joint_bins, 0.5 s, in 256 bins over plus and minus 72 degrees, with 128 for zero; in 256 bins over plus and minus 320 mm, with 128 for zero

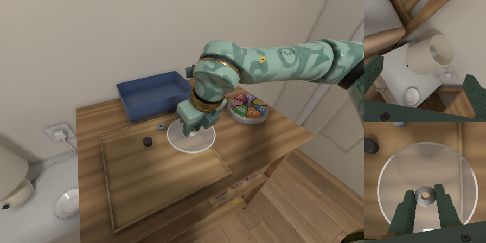R joints 116 53 -92 130 -128 101 36, 481 -190 906, 29 6 -96, 18 -98 -1, 27. L joints 65 127 -11 127 -103 85 57, 400 459 1165, 70 28 -66, 65 -63 42, 110. Torso joints 186. Base. Head -25 43. Camera 213 -35 1222, 66 -31 -68, -42 -91 0

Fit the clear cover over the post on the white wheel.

132 155 122 112 125 128 119 51 128 128 128 128 128 128 128 255 128 128 128 128 128 128
